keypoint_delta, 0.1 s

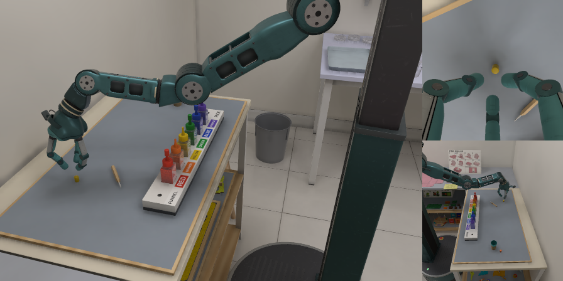R -389 628 874, -5 100 -5, 90 7 43, 27, tips 0 -22 153, 19 11 152, -19 11 152. Base. Camera 706, 0 54 84, 100 1 0

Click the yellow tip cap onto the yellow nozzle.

R497519502493500504502501506i501500500m500500500 B500500500
